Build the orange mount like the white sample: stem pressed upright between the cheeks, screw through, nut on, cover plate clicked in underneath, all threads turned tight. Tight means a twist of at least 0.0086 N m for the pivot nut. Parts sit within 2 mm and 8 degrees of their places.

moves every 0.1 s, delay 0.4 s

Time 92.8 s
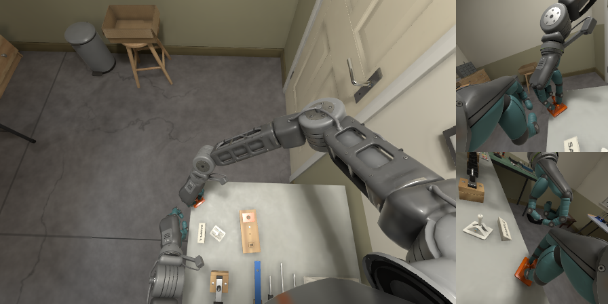C568 R469702286506600494430500429003t516535624i516561624m507544569r490541562e555607313 L460691264513594532542524413002t518465606i518441608m507456574r490460566e456633139

R502503499502483503500
R502503499501483503500
R502503499501483503500
R503503499501482503500
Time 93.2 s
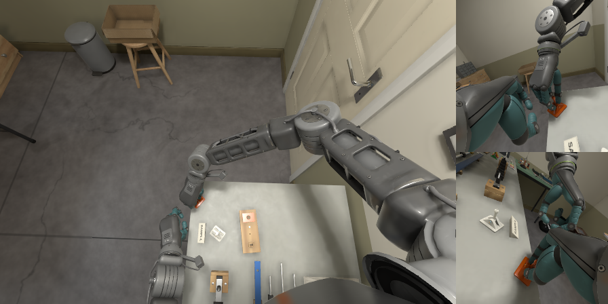C568 R469702286502600499449500414003t517535624i516561624m507544569r490541562e553608312 L460691264513594532542524413002t518465606i518441608m507456574r490460566e456633139

R502503499501482503500
R502503500501483503500
R502503500501483503500
R502503500500483504500
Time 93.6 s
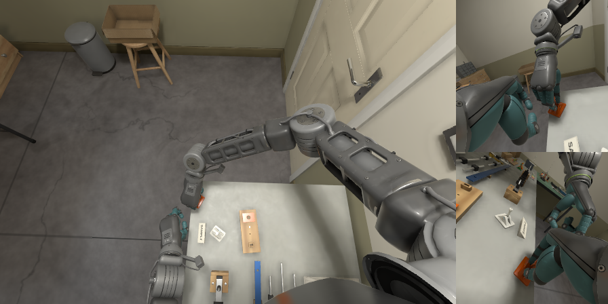C568 R469702286497600501471500404003t517535624i516561624m507544569r490541562e550609311 L460691264513594532542524413002t518465606i518441608m507456574r490460566e456633139

R502503500500483504500
R503503500500483503500
R502503501500482503500
R501503501499483504500
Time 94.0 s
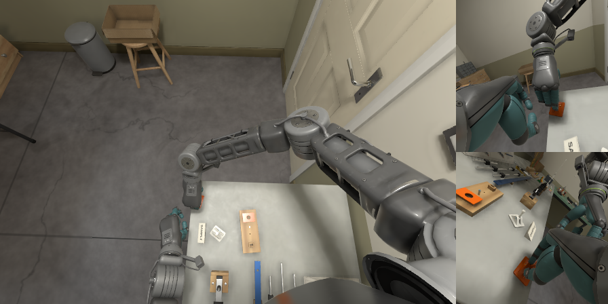C568 R469702286492600500496500400003t517535624i516561624m507544569r490541562e547609309 L460691264513594532542524413002t518465606i518441608m507456574r490460566e456633139

R501504501499483504500
R502503501499483503500
R502503501499483503500r500500499
R501503501499488502500t498504499
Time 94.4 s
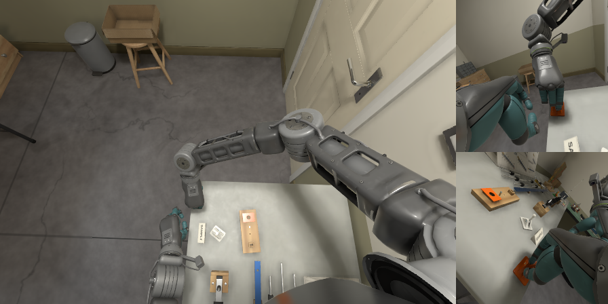C568 R470701286486599496524500403003t518535624i515562624m507544569r490541562e542610307 L460691264513594532542524413002t518465606i518441608m507456574r490460566e456633139

hold
Ri501495499
hold
L501500499
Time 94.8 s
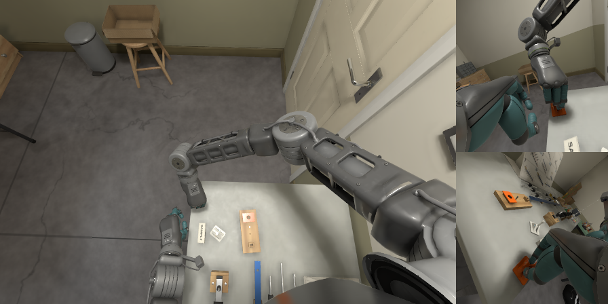C568 R470701286482598491544500410003t518535624i515562624m507544569r490541561e539610306 L460691264513594532542524413002t518465606i518441608m507456574r490460566e456633139

Rm500499500 L508498497499501501500
R501503500 L518495494498502503500
Rm500500499 L530491490495504505500
L539489487493505507500
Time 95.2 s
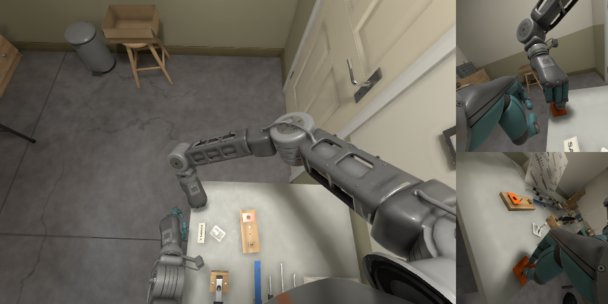C568 R470701286482598490548500412002t518536624i515562625m507544569r490541561e538610306 L460691264513594532542524413002t518465606i518441608m507456574r490460566e456633139

Rr500500499 L544490489493506508500
R502502500 L547492492493507509500e526500503
Rm500500499 L548494496492507509500e526503509
R501503500 L548497500491507509500e516509518
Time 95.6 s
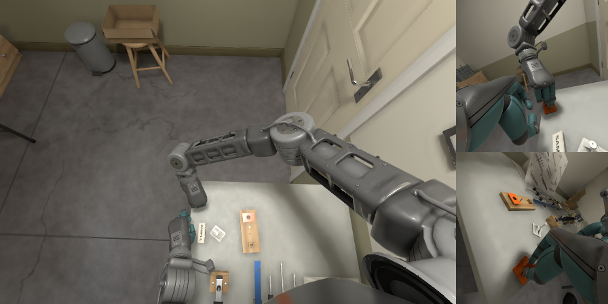C568 R470701286482598490548500412002t518536624i516562625m507544568r490541561e539610306 L470688260509596527537522410002t518465606i518441608m507456574r490460566e460632137

Rr500500499 L549500503491507509500e503515527
Rm500500499 L548504502492507509500e508514529
Rr500501499 L547508502492507509500e521509525
Rm500500499 L547512502492507508500e529505524
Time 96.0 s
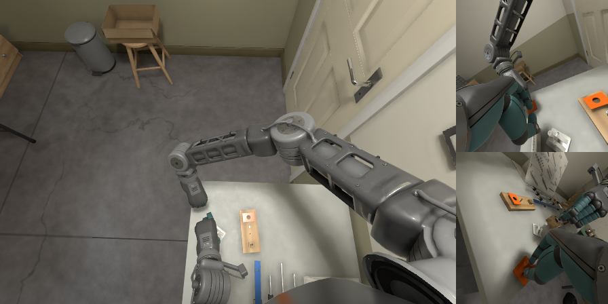C568 R470701286482598490548500412002t517536624i516561625m507544567r490541560e539610306 L489685257498599515526515404002t518465606i518441608m507456574r490460566e472632138

L538516502493506507500
Rm500500499r500500499 L526520501495504505500
L514519500
L505514500
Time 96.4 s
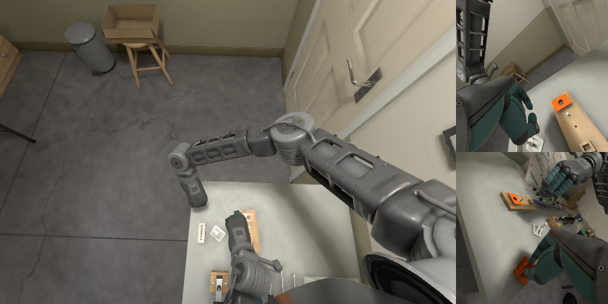C568 R470702286482598490548500412002t516535624i516561624m507544566r490542559e539610306 L509688258485599504514506401002t518465606i518441608m507456574r490460566e477637149

L500508500500500500500
hold
hold
R501502499
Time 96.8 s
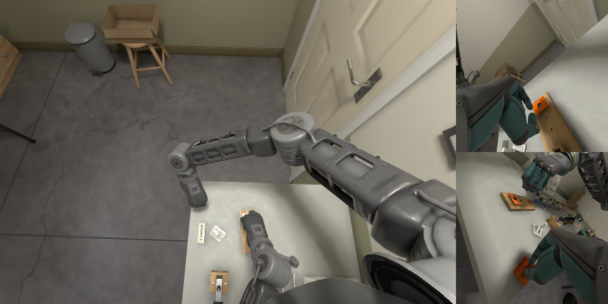C568 R470702286482598490548500412002t516536624i516561625m507544565r490542558e539610306 L519696258479598499509500400002t518465606i518441608m507456574r490460566e485638157

hold
L500501499
L500505499
L499510500499501500500
L499512501
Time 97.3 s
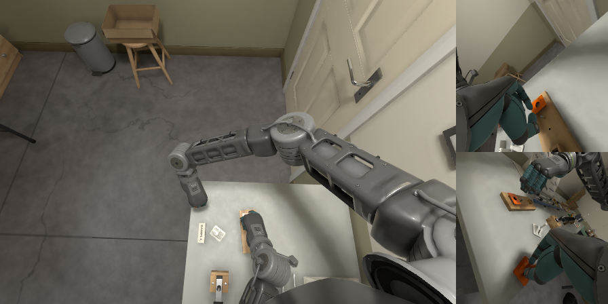C568 R470701286482598490548500412002t516536624i516561624m507544565r490542558e539610306 L519697258479598499509500400002t518465606i518441608m507456574r490460566e485638157

R500502500 L500512500
Rt499503499 L501511499
L500508500
L500505501
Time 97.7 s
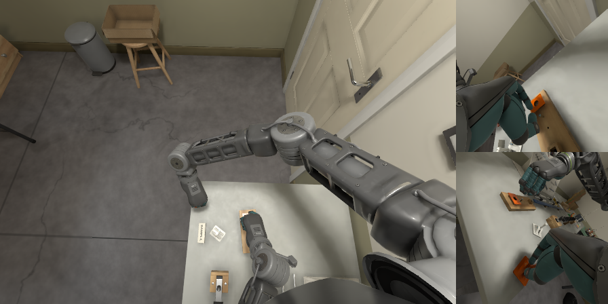C568 R470701286482598490548500412002t516535624i516561624m507544565r490542558e539610306 L518699258479598498508500400002t518465606i518441608m507456574r490460566e484638157

L500503500
Rt499504499 L500502500
hold
hold
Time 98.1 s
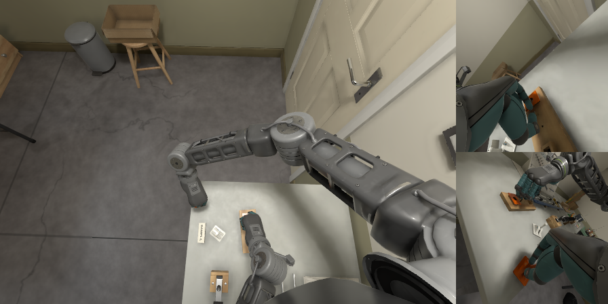C568 R470701286482598490548500412002t516535624i516561625m507544565r490542558e539610306 L518703258479598498508500400002t518465606i518441608m507456574r490460566e484639158

Lt500496500i500504500
Lt500494500i501505500
Li501505500
Lt500502500i501505500
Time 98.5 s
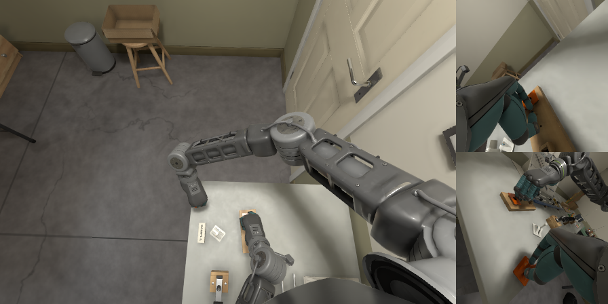C568 R470701286482598490548500412002t516536624i516561625m507544565r490542558e539610306 L518704258479598498508500400002t518465606i518441608m507456574r490460566e484639159

Lt500500499i500502499
Lt500497497i500503497m500500497r500500497
Li500501498
Lt501496498i501503498m500500497r500500497
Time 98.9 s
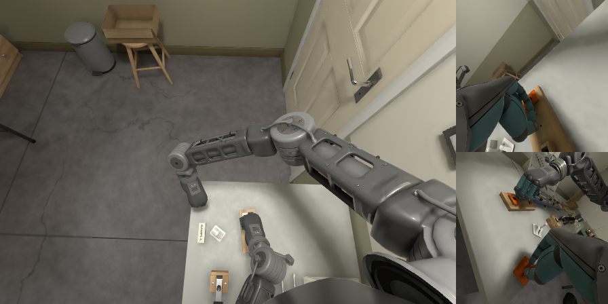C568 R470701286482598490548500412002t516536624i516561625m507544565r490542558e539610306 L518704258479598498508500400000t518462607i519446609m507456574r490460566e484639159

Lm500500497r500500497
Li500503499m500500497r500500497
Lm500500497r500500497
hold
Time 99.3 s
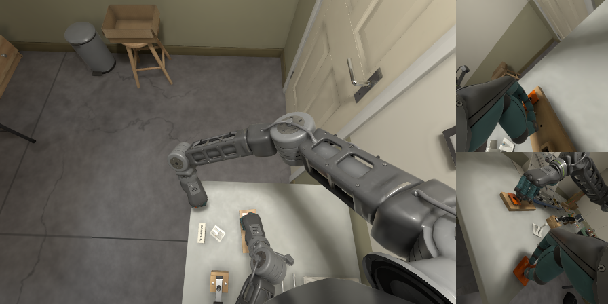C568 R470701286482598490548500412002t516536624i516561625m507544565r490542558e539610306 L518704258479598498508500400000t517462606i519446607m507456571r490460564e484639159

Lm500500497r500499498
hold
L500500500
L500499500m500500499r500499499
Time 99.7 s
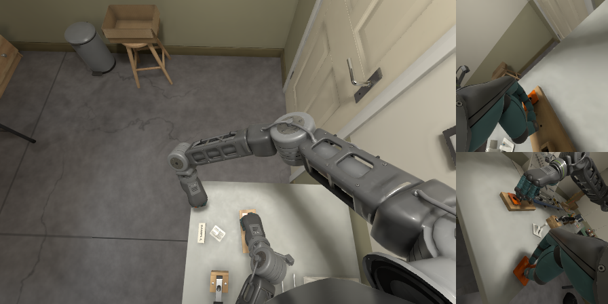C568 R470701286482598490548500412002t516536624i516561625m507544565r490542558e539610306 L518704258479598498508500400000t518462606i519446608m507456568r490460560e484639159

L500497500
L500496500
L500496499
L500495499
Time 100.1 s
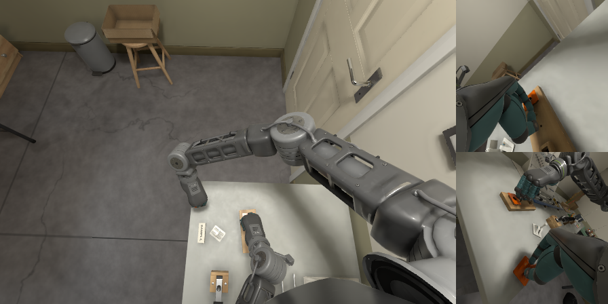C568 R470701286482598490548500412002t516536624i516561625m507544565r490542558e539610306 L518704258479598498508500400000t518462606i519446608m507456565r490459558e484639159

L500492500
L501490500
L501489500
L500489499
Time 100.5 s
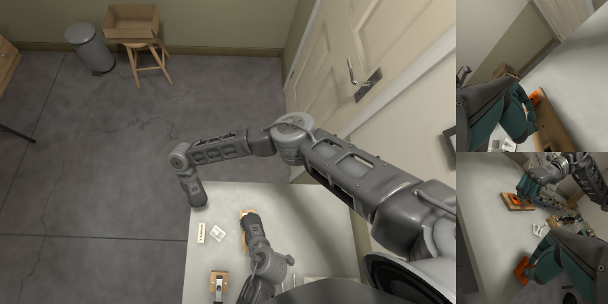C568 R470701286482598490548500412002t516536624i516561625m507544565r490542558e539610306 L518702258479598498508500400000t518462606i519446608m507456565r490458558e484639158

L500492500
hold
hold
hold
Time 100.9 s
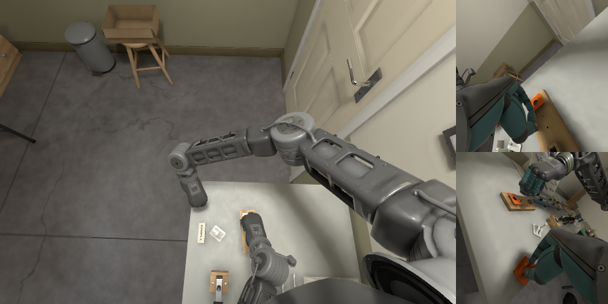C568 R470701286482598490548500412002t516536624i516561625m507544565r490542558e539610306 L518698258479598498508500400000t518462606i519446608m507456565r490458558e484638157

L489495499
L477489499
L464484498500500499500e478502489
L456482498500500498500e468503489
L450485499500500495500e459503490
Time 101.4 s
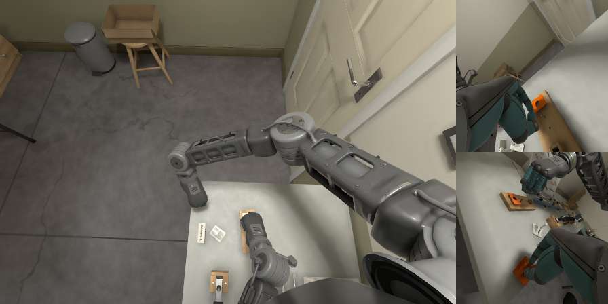C568 R470701286482598490548500412002t516536624i516561625m507544565r490542558e539610306 L518697258479598498508500400000t518462606i519446608m507456565r490458558e485638157

L448491500501500492500e456500490
L446495500501499490500e456497489
L447497500501499489500
L449499501501499487500
